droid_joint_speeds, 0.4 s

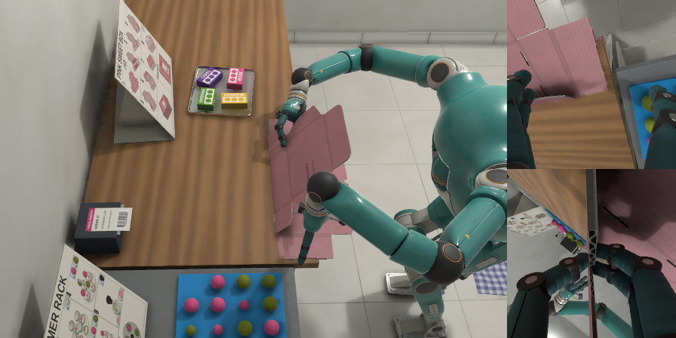R joints 70 66 -31 98 -62 46 -6, 595 -101 853, 26 89 -38, -74 -6 -66, 0, tips 0 -9 143, 12 6 144, -12 5 143. L joints 112 78 -59 86 -75 99 108, 568 282 916, 0 -17 -99, 35 92 -16, 126, tips 0 75 145, 12 -74 146, -12 -74 147. Torso joints 317. Base. Camera 780 1124 2094, -5 -67 -74, -100 4 3

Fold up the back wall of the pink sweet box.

[0.34, -0.08, -0.16, -0.37, 0.17, 0.39, 0.44, 1.00, 0.000, 0.000, 0.000, 0.000, 0.000, 0.000, 0.000, -0.002, -0.002, 0.00, 0.00, 0.00, 0.00, 0.00, 0.00, 0.00, 0.00, 0.000, 0.000, 0.000, 0.000, 0.000, 0.000, 0.000, 0.000, 0.000, 0.000, 0.000, 0.000, 0.000]
